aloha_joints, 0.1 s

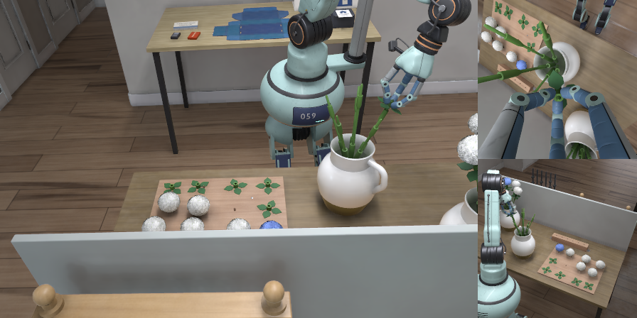R joints -24 17 96 -23 73 -46, 439 101 361, -2 -37 -93, 19 91 -36, 9, tips 0 -11 146, 12 7 146, -10 6 146. Torso joints 285. Base. Camera 1308 -394 930, -78 6 -63, 13 99 -6
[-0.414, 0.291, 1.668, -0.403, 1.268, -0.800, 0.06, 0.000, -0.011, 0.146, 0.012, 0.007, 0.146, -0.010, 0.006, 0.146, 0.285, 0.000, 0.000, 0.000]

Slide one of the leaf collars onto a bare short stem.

[-0.411, 0.295, 1.677, -0.405, 1.254, -0.797, 0.00, 0.002, 0.001, 0.138, -0.009, -0.005, 0.132, 0.009, -0.002, 0.135, 0.285, 0.000, 0.000, 0.000]
